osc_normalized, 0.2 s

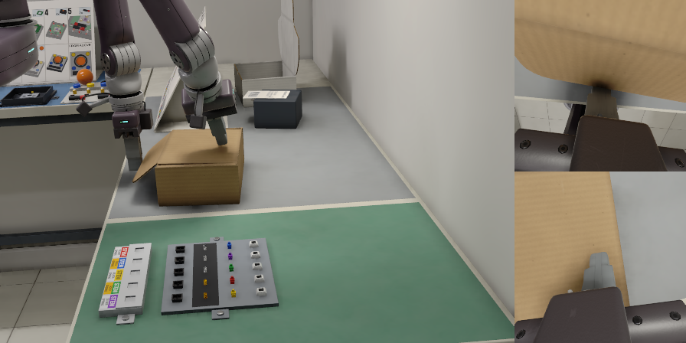R 539 -17 108, 14 48 -87, 99 3 17, 0. L 351 33 36, 3 1 -100, 3 -100 -1, 0. Base. Camera 674 -1298 513, -5 93 -35, 100 4 -4

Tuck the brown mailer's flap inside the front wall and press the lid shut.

[0.158, 0.142, 0.001, 0.000, 0.127, 0.014, 1.00, 0.000, -0.001, -0.004, 0.000, 0.000, 0.000, 1.00, 0.000, 0.000, 0.000]
